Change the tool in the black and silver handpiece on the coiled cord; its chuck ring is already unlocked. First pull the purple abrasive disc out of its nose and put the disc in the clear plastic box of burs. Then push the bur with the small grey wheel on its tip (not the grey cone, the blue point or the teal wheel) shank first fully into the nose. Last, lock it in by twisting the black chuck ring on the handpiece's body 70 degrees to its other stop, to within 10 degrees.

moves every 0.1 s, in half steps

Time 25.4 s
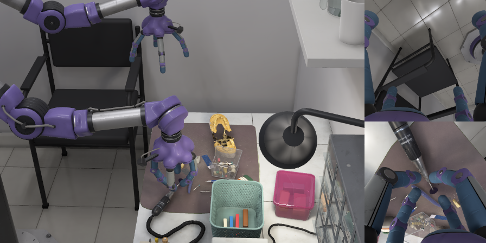C534 R493783581502600506507494600055t500476679i523500679m500551679r476500679 L473763748500600500517500401195t500610679i610500679m500390679r390500679

R526494551490444501500m500488500
R522494548492450501500m500488500
R516494536494462501500m500487500
R509496523496474500500m500487500
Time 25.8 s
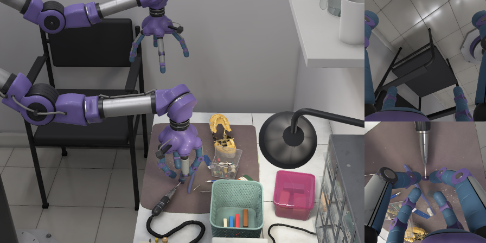C534 R497782589500600500474500597040t500476679i523500679m500536679r476500679 L473763748500600500517500401195t500610679i610500679m500390679r390500679

R503498510m500487500
Rt500502499i497500498m500498498r504500498
R500500500t500506498i491500496m500495496r510500496
Rt500499500i501500500m500496500r500501500
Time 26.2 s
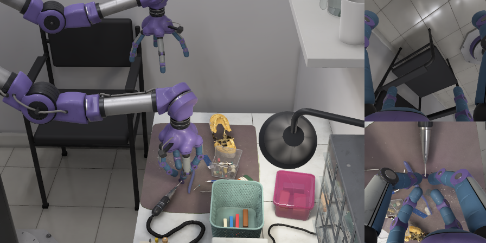C534 R497781590500600500471500596028t500480677i519500677m500527677r481500677 L473763748500600500517500401195t500610679i610500679m500390679r390500679

Rt500503501i498500501m500495501r502500501
R500506500i500500502m500492502r501500502
R500514500i497500501m500496501
R500522500t500502500m500495500
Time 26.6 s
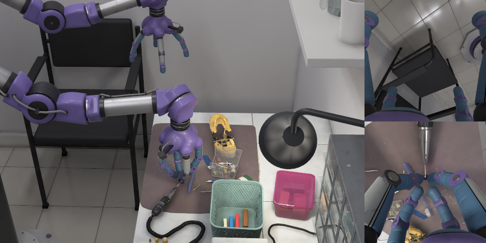C534 R497783590500600500471500596020t500481679i519500679m500521679r482500679 L473763748500600500517500401195t500610679i610500679m500390679r390500679

R500526500t500503499i497500498m500496498r504500498
R498528500t500508496i490500494m500489494r511500494
R498524498t500502499i496500498m500495498r504500498
R500518500t500504497i492500496m500492496r507500496
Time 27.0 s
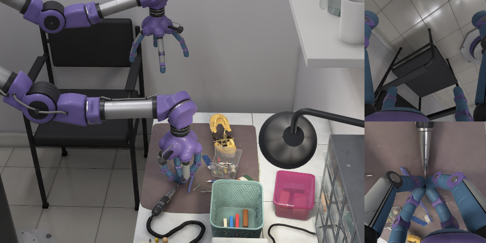C534 R497789590499600500471500596008t500486677i513500676m500514676r488500676 L473763748500600500517500401195t500610679i610500679m500390679r390500679

R502512500t500503498i494500497m500494497r506500497
R500510500
R498508500t500502499i495500498m500496498r505500498
Rt500504499i493500497m500494497r507500497
